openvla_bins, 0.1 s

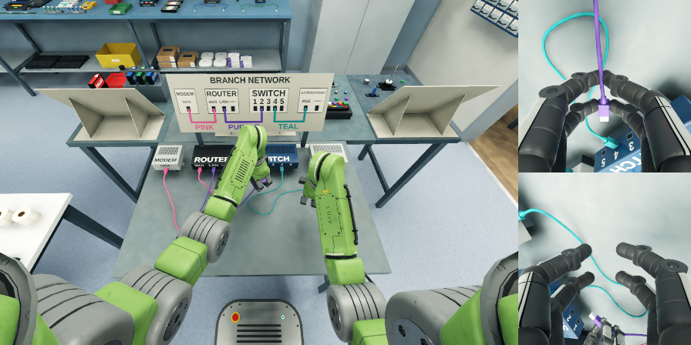R 184 77 771, 5 35 94, -29 90 -32, 25, tips 18 -21 147, 18 20 147, -18 20 146, -18 -20 146. L 2 45 842, 9 58 81, -61 -61 51, 0, tips 19 1 147, 18 -8 148, -18 -12 146, -18 11 145. Base. Head 0 54. Camera 781, 0 -59 -81

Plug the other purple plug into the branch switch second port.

136 126 127 115 127 132 52 128 128 128 128 128 128 128 128 128 128 128 128 131 127 129 133 111 108 1 128 128 128 128 128 128 128 128 128 128 128 128 128 128 128 128 128
